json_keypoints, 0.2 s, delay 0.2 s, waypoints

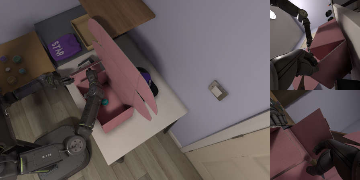R 585 129 183, 26 52 -82, 0 85 53, 44, tips 12 11 105, 20 67 105, 5 68 106, -8 34 55, -18 33 50. L 459 215 111, 99 -9 -14, -1 83 -56, 0, tips 13 -40 103, 19 -52 104, 5 -50 105, -9 -36 47, -18 -35 43. Base. Camera 532 -481 1169, 22 35 -91, 85 -52 0
{"right": {"points": [553.5, 67.1, 280.6, 584.8, 101.8, 165.4, 585.0, 156.1, 199.8], "thumb": [12.5, 10.7, 104.6], "index": [20.3, 67.2, 105.4], "middle": [5.4, 68.1, 105.7], "ring": [-8.3, 33.6, 55.5], "little": [-18.3, 33.2, 49.6]}, "left": {"points": [341.0, 225.4, 128.4, 459.2, 222.9, 105.7, 459.3, 206.3, 116.8], "thumb": [12.8, -40.1, 103.1], "index": [18.9, -51.7, 103.5], "middle": [5.2, -49.6, 104.5], "ring": [-8.7, -35.7, 46.9], "little": [-18.4, -35.2, 42.6]}, "base": [0.0, 0.0, 0.000]}

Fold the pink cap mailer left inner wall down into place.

{"right": {"points": [557.5, 84.7, 241.1, 595.4, 109.5, 125.4, 595.3, 166.1, 155.3], "thumb": [12.5, 10.8, 104.6], "middle": [5.2, 67.9, 104.9], "little": [-18.2, 33.3, 49.7]}, "left": {"points": [341.1, 225.0, 128.8, 459.3, 222.8, 105.9, 459.4, 206.1, 116.9], "thumb": [14.8, -56.7, 95.1], "index": [18.7, -47.6, 102.3], "middle": [5.0, -39.5, 99.5], "ring": [-8.9, -35.4, 47.2], "little": [-17.8, -34.3, 43.3]}, "base": [0.2, 0.3, -0.001]}
